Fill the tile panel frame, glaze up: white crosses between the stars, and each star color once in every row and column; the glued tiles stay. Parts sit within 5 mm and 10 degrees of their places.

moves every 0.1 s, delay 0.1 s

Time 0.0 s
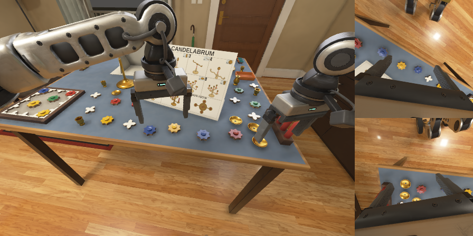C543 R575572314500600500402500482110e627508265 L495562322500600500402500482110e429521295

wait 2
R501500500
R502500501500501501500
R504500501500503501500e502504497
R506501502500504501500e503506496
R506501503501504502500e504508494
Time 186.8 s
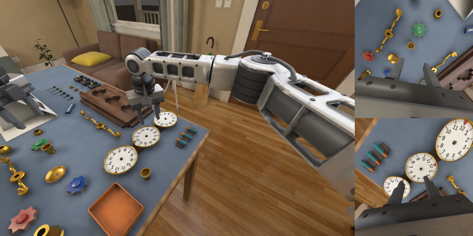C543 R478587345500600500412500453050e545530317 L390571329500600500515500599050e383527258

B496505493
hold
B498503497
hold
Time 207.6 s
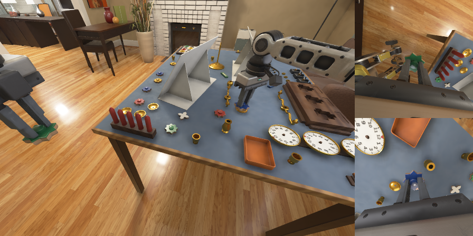C543 R566577361500600501410500456020e607527301 L433550299500600500515500599020e382517253

R454474493499502500500
R453475493500502500500e475486515
R453475493500502500500e473484514
R454475493500502501500
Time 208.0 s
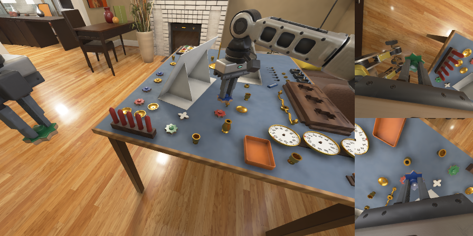C543 R546566358500600500409500459020e597522307 L433550299500600500515500599020e382517253

R455476494500502501500
R458477494500502500500
R464480494
R472484496500501500500
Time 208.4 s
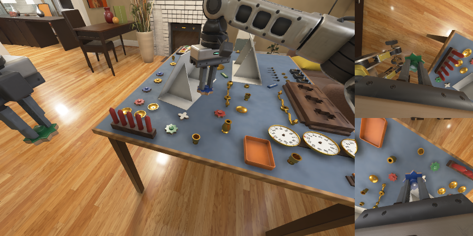C543 R526556355500600500407500462020e583517313 L433550299500600500515500599020e382517253

R481489497
R487493498
hold
R498499500
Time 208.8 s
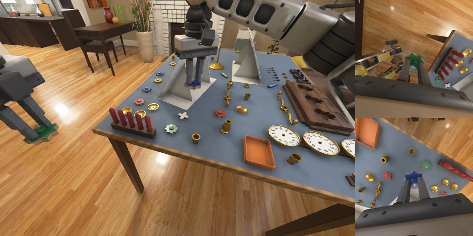C543 R517550353500600500407500463020e575514315 L433550299500600500515500599020e382517253

hold
hold
B500500502
B501500507
B503500514
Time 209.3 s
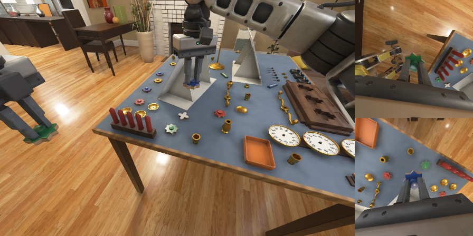C543 R516550353500600500407500463020e574514315 L433550299500600500515500599020e382517253

B504500522
B506500530
B507500537
R499500500 L499500500 B508500543
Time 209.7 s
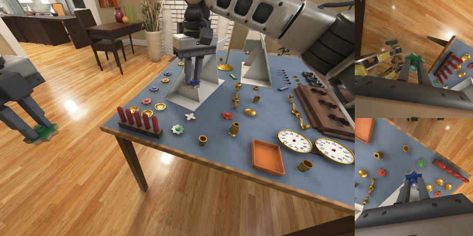C543 R516550353500600500407500463020e574514315 L433550299500600500515500599020e382517253

B509501550
B510501556
R499500500 L499500499 B511501561
B512500566
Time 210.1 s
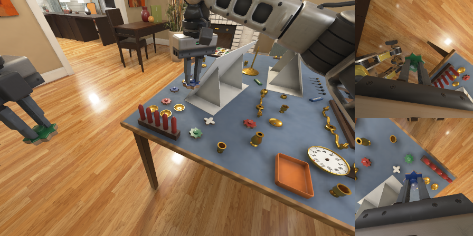C543 R516550353500600500407500463020e574514315 L433550299500600500515500599020e382517253

B512501570
B513501574
R499499500 B514501577
B514501579
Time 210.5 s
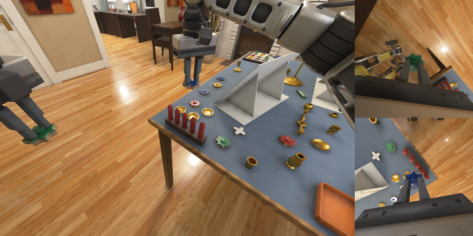C543 R516550353500600500407500463020e574514315 L433550299500600500515500599020e382517253

B515501581
B515501582
B515501582
B514501581
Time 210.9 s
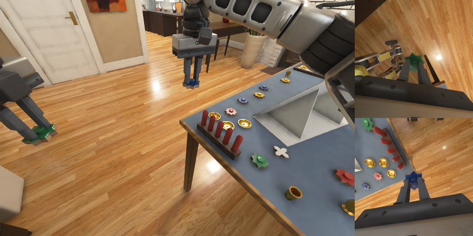C543 R516550353500600500407500463020e574514315 L433550299500600500515500599020e382517253

B514501580
B514501579
B514501576
B513501572
